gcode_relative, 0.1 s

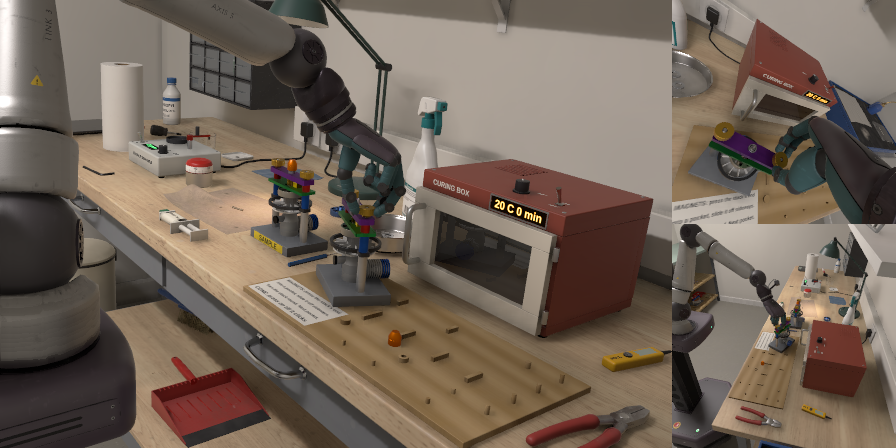R 549 60 163, 0 0 -100, 88 -48 0, 18, tips 15 29 124, 24 62 125, 7 62 125, -10 42 56, -22 42 51. Base. Camera -97 -702 456, 58 75 -31, 80 -59 7

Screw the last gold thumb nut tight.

G91 G1 X0.1 Y-0.4 Z0.1 A-0.1 B0.0 C-7.2 S3.1
